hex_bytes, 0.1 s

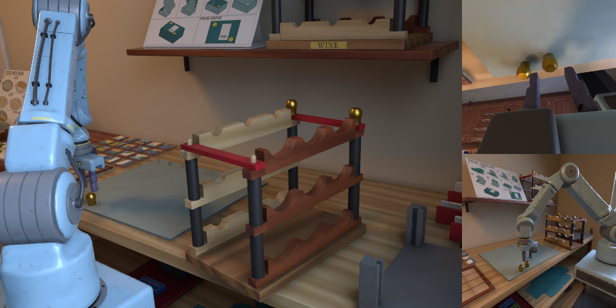R -422 426 1149, -1 100 1, 79 1 -61, 37. Camera 492, -2 30 95, 100 6 0

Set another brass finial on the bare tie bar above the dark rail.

80581687A7F27FC8017CF
